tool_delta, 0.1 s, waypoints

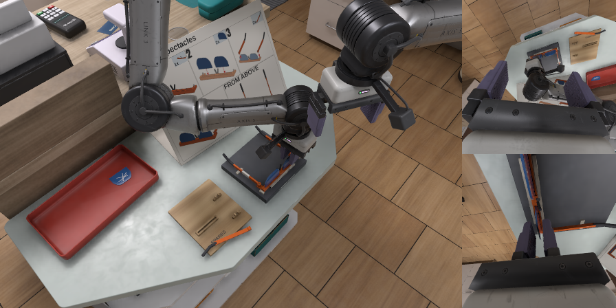R 137 737 543, 0 100 1, -75 -1 66, 15. L 186 467 423, 0 100 0, -96 0 -28, 94. Base. Camera 807, -2 80 60, 100 2 0

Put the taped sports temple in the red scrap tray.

R504503483500500486500 L500500500 B500500500
